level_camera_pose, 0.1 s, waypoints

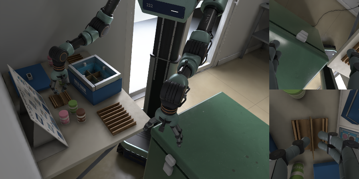R -366 861 937, -10 99 -7, -82 -12 -57, 15, tips 0 -17 146, 12 16 146, -12 15 147. L 162 720 549, 0 100 0, -90 0 43, 126, tips 0 75 145, 12 -74 147, -12 -74 147. Base. Camera 1806, 4 66 75, 100 -7 0
R408715484490599493418488443015t500500500i500500500m500500500 L541680387500600500410500543126t500500500i500500500m500500500 B500500500

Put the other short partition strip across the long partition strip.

R409715484490599493419488443014t500501500m500499499
